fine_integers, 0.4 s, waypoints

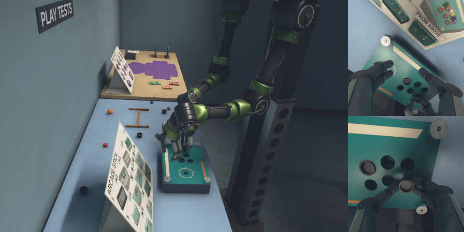R 408 103 82, -1 0 -100, -9 -100 0, 26, tips 0 -23 145, 12 20 146, -12 20 147. L 541 221 143, 0 0 -100, 35 -94 0, 52, tips 0 35 145, 12 -34 147, -12 -34 147. Base. Camera 877 1112 820, -32 -83 -46, -95 32 8
40822,10270,8169,31368,-1404,-101,2550,0,-2263,14508,1151,2034,14623,-1151,1961,14656,54073,22091,14286,30887,5534,-7,5214,0,3508,14529,1152,-3418,14683,-1151,-3413,14675,0,0,0

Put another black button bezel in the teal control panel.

40820,10296,7685,31378,-1406,-103,2953,0,-2559,14519,1151,2304,14627,-1152,2231,14666,54081,22085,14290,30894,5536,-6,5222,0,3471,14520,1151,-3380,14678,-1152,-3375,14671,-5,-3,1
